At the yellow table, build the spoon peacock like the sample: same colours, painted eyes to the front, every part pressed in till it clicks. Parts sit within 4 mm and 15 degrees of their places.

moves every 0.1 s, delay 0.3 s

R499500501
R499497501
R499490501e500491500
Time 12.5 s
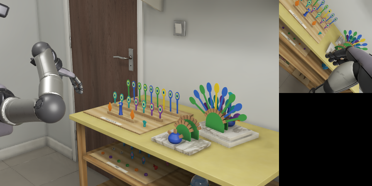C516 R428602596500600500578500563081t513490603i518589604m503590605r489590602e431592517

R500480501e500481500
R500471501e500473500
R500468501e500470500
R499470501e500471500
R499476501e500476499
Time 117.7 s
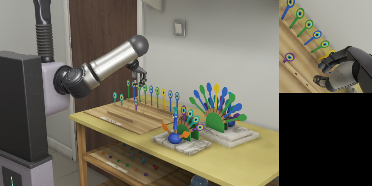C516 R497625711500600500572500569015t513526604i520553605m505553605r492534555e497560621

R462525557
R465525553500500501500
R468523548
R474521539
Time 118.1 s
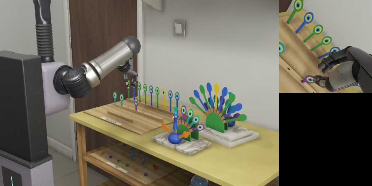C516 R486632730500600500573500568015t513526604i520553605m505553605r492534555e489564641

R480517529
R487511517
hold
R497501503
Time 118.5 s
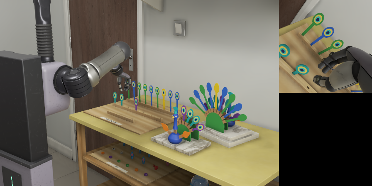C516 R477640745499600499573501568015t513526604i520553605m505553605r492534555e478572657

hold
hold
hold
R500507499e502506501
R500514498e502509502
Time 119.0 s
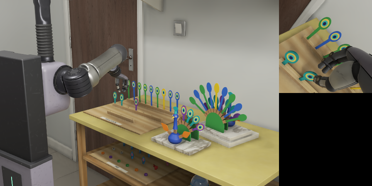C516 R474642748499600500573501568015t513526604i520553605m505553605r492534555e474575661

R500520498e501511503
R499520498499500499500t500504500i500496500m500496500e500512503
R499516499i500495500m500495500e499510503
R499513499t500504500i500495500m500495500
R499508499t500504500i500495500m500495500
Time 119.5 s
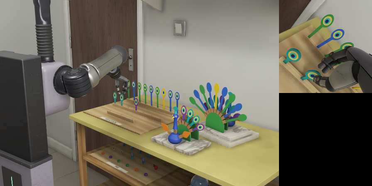C516 R475645748499600500573501568015t513526604i520553605m505553605r492534555e475577661

R499506499t500504500i500495500m500495500
R499505499t500504500i500495500m500495500
hold
R499497500t501514494i498493497m500494496r500500499
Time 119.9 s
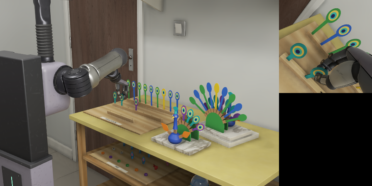C516 R475650748500600499573501568005t513530604i520547605m505547605r492534555e474580662

R499489499t504529485i496486493m499487492r500500497
R500483498t506537475i495482489m498483487
R501480495t506536477
R505480487500500499500t506536476i493482490m498481487r500500498
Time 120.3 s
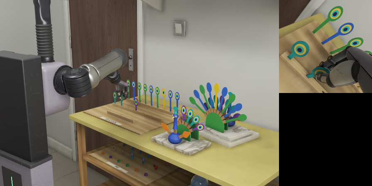C516 R475652748500600499573501568000t513532605i520543606m505543606r492534555e474581662

R510479477499500499500m498481488r500500498
R517478464499500498500t506535477r500500498e525474472
R522476453498500497500i494480489r500500498e530471463
R526475446498500496500
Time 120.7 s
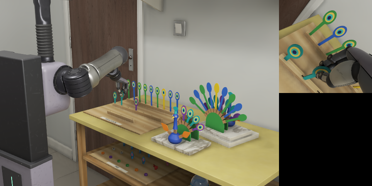C516 R475646746500600499573501568000t513534604i520543605m505543605r492534552e475577661

R529475442497499496500r500500498
R531476440497499496500
R532477439497499496500e526478444
R533479439497499495500r500501499e524483441
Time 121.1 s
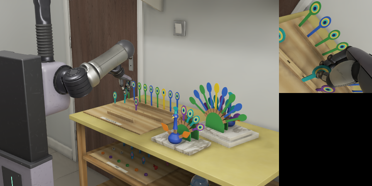C516 R481639734503600497573500568000t513535603i521544605m505544605r492534549e484568651

R534480440496499495500e521487440
R535482440496499495500e518491439
R535483440496499495500e516496437
R536485440497500495500i493479489r499501499e514501435
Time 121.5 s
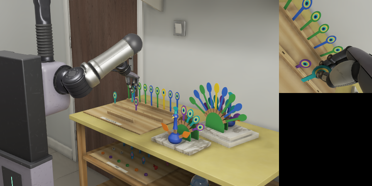C516 R492632715508600495572498569000t513535603i521544605m505544605r492534548e492560633

R536486439497500495500e511507433
R537488439496500495500e509514432
R537490440496499495500
R537493440496499495500
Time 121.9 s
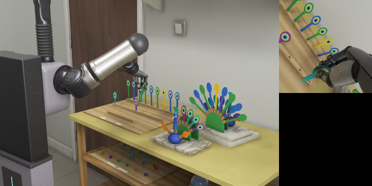C516 R504627696513599492571496570000t513535603i521543605m505544605r492535547e498558613

R537495440497499495500
R536498440497499495500e500561433
R535500441497499495500e497580438
R535503441496499495500e490590446
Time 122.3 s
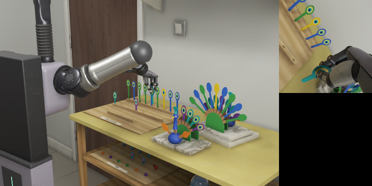C516 R516623676518598488571495571000t513535603i520543606m505543605r491536547e500564591

R535505441496500495500e483587456
R531507445496500495500e478574466
R526509452497500496500e476557473
R520509463e479542481
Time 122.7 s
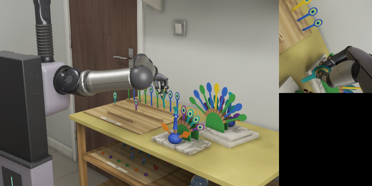C516 R528623657524596486569493572000t513535603i520543606m505543605r491536547e499585571

R515509473498500498500t507534478i494479487m498481487
R509506484
hold
hold
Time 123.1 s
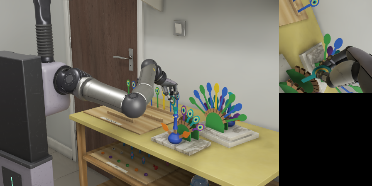C516 R537625641528595484569492572000t513535603i520543606m505543605r491536547e492606561

hold
hold
R499501500501499498500
R500502499502497496500
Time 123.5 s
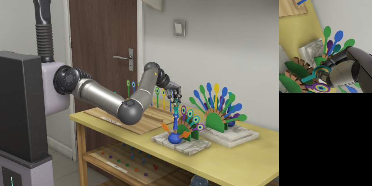C516 R539627637529594482569493572000t513535603i520543605m505543605r491536547e490610560

R500504499503496494500
R500504499504495494500
R500505499503496495500
R500506499
R501508499
